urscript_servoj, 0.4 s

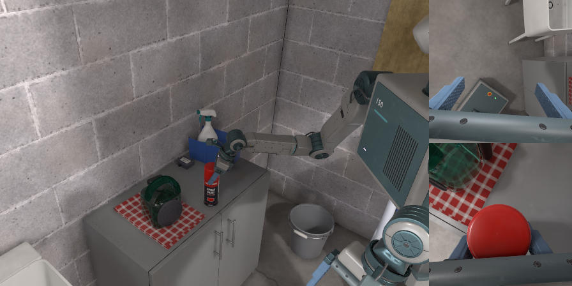R joints 3 31 100 -156 76 17, 554 -450 146, 43 -9 -90, -21 -98 0, 65. L joints 4 103 137 -90 69 84, 413 384 488, 31 -5 -95, 54 -81 22, 110. Torso joints 933. Camera 689 735 1074, -10 -84 -54, -99 10 3
servoj([0.0465, 0.5428, 1.7379, -2.7222, 1.3243, 0.3007]) # right
rq_move(103) # right
servoj([0.0669, 1.7929, 2.3989, -1.5789, 1.1976, 1.4730]) # left
rq_move(0) # left
set_torso([0.933])

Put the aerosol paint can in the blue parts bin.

servoj([0.0515, 0.5601, 1.7681, -2.7088, 1.3572, 0.3155]) # right
rq_move(127) # right
servoj([0.0775, 1.7744, 2.3998, -1.5834, 1.2179, 1.4714]) # left
